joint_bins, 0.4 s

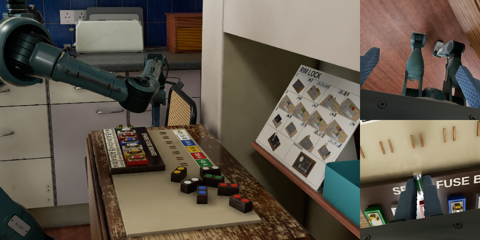R joints 57 43 -53 85 65 -100 70, 517 -281 835, 0 0 -100, -61 -79 0, 10. L joints 121 50 -89 126 -59 98 -102, 311 167 1076, 0 0 -100, 0 -100 0, 110. Torso joints 347. Base. Camera -702 -1288 1294, 77 57 -27, 60 -80 1

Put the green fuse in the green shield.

132 88 120 128 113 118 171 18 128 128 128 128 128 128 128 255 128 128 128 128
